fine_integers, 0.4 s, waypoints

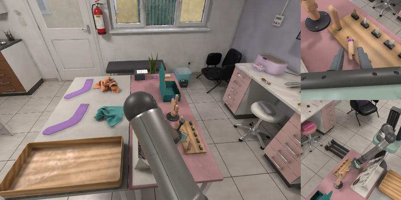R 591 -106 62, 61 -45 -65, -59 -81 0, 31. Camera 19 142 794, 78 -7 -62, -9 -100 0
59135,-10570,6160,25073,-8228,11524,3149

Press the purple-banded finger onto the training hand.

60109,-11330,3288,25075,-8230,11517,3149
